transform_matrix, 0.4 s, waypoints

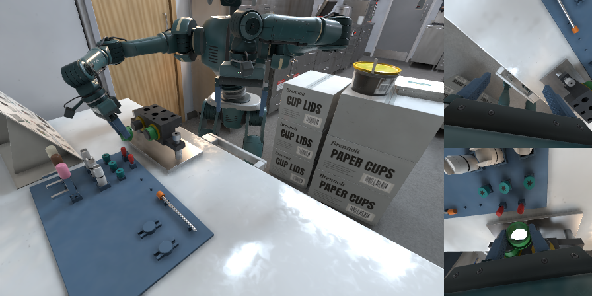R 538 -270 115, -14 33 -93, -54 -82 -21, 45. L 515 110 234, 0 0 -100, 0 -100 0, 110. Base. Camera 1097 181 498, -81 -17 -56, -21 98 2
right matrix: 0.829 -0.540 -0.141 0.538 -0.475 -0.815 0.332 -0.270 -0.295 -0.208 -0.933 0.115; gripper: 0.045
left matrix: 1.000 0.000 0.001 0.515 0.000 -1.000 0.000 0.110 0.001 0.000 -1.000 0.234; gripper: 0.110
base: 0.000 0.000 0.000

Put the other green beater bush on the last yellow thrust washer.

right matrix: 0.829 -0.540 -0.142 0.539 -0.474 -0.816 0.331 -0.270 -0.295 -0.207 -0.933 0.115; gripper: 0.035
base: -0.016 -0.029 0.000
